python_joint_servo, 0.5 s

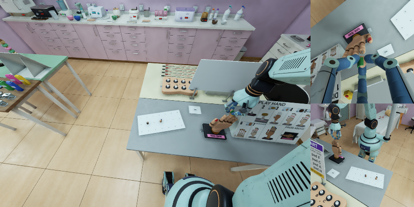R joints 24 8 112 4 53 -55, 376 -166 291, 0 0 -100, 88 48 0, 12, tips 0 -14 146, 12 7 146, -12 7 146. Torso joints 282. Base. Camera 45 216 763, 59 5 -81, 9 -100 0
arm.servo_j([0.418, 0.145, 1.949, 0.064, 0.932, -0.955])
arm.gripper.move(0.012)
arm.move_thumb(0.000, -0.014, 0.146)
arm.move_index(0.012, 0.007, 0.146)
arm.move_middle(-0.012, 0.007, 0.146)
torso.move(0.282)
base.move(0.000, 0.000, 0.000)

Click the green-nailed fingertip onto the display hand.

arm.servo_j([0.416, 0.161, 1.969, 0.070, 0.893, -0.928])
arm.gripper.move(0.000)
arm.move_thumb(0.000, 0.000, 0.139)
arm.move_index(-0.006, -0.003, 0.135)
arm.move_middle(0.005, -0.005, 0.135)
